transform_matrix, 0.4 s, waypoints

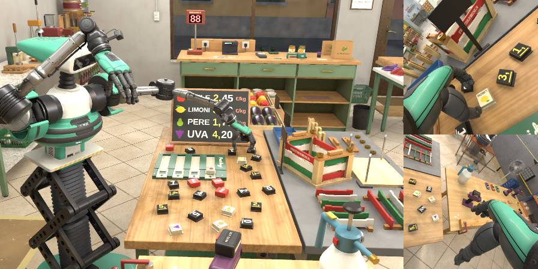R 515 -153 462, 0 0 -100, 100 0 0, 96, tips 15 -12 123, 21 106 124, 4 106 125, -13 107 122, -28 104 102. L 560 552 69, 0 0 -100, -87 -49 0, 50, tips 15 -14 124, 23 -79 125, 7 -79 125, -10 -40 66, -22 -39 59. Base. Camera 1392 -973 775, -54 77 -35, 82 58 2
right matrix: 0.000 1.000 -0.002 0.515 1.000 0.000 -0.001 -0.153 -0.001 -0.002 -1.000 0.462; gripper: 0.096; thumb: 0.015 -0.012 0.123; index: 0.021 0.106 0.124; middle: 0.004 0.106 0.125; ring: -0.013 0.107 0.122; little: -0.028 0.104 0.102
left matrix: 0.489 -0.872 0.005 0.560 -0.872 -0.489 -0.001 0.552 0.003 -0.003 -1.000 0.069; gripper: 0.050; thumb: 0.015 -0.014 0.124; index: 0.023 -0.079 0.125; middle: 0.007 -0.079 0.125; ring: -0.010 -0.040 0.066; little: -0.022 -0.039 0.059
base: 0.000 0.000 0.000

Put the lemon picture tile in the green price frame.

right matrix: 0.000 1.000 -0.003 0.515 1.000 0.000 -0.001 -0.153 -0.001 -0.003 -1.000 0.462
left matrix: 0.490 -0.872 0.005 0.560 -0.872 -0.490 0.000 0.551 0.003 -0.004 -1.000 0.042; middle: 0.006 -0.079 0.125; ring: -0.010 -0.041 0.066; little: -0.021 -0.039 0.059
